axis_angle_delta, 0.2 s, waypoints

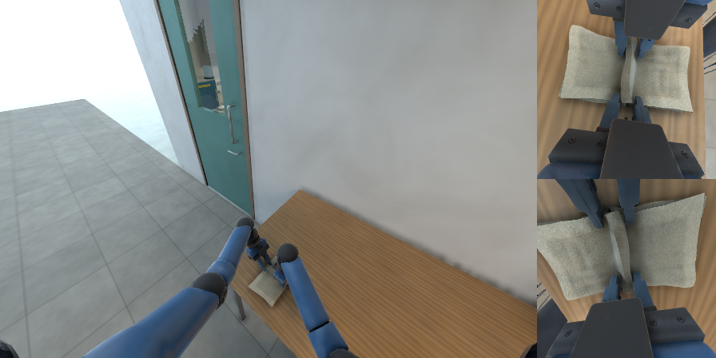R 460 -68 19, 1 0 -100, 78 -63 0, 26. L 527 11 18, -38 -41 -83, -72 69 -1, 26. Base. Head 0 38. Camera 115 0 852, 79 0 -61, 0 -100 0

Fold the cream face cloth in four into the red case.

right position: -0.5 0.5 -0.3; rotation: -0.13 0.66 -0.74 0.5; gripper: 1.4
left position: -0.8 0.6 -0.5; rotation: 0.40 0.49 0.77 1.3; gripper: 1.4
base: 0.0 0.0 0.0
head: -0.1 0.0
